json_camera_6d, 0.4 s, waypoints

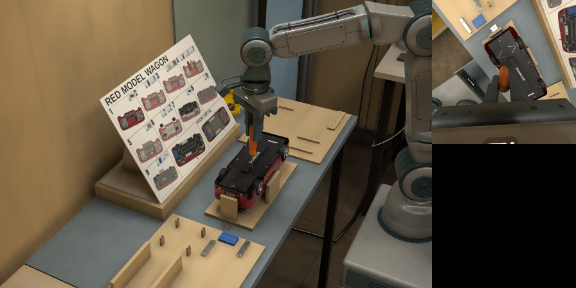R 90 -26 1367, 1 82 57, -56 -47 68, 17. Camera 983, -2 -82 -57
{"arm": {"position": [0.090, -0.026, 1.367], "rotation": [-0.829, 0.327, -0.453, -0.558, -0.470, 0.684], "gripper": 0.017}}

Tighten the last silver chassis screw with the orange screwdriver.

{"arm": {"position": [0.108, -0.036, 1.381], "rotation": [-0.041, 0.574, -0.818, -0.999, -0.014, 0.040], "gripper": 0.000}}
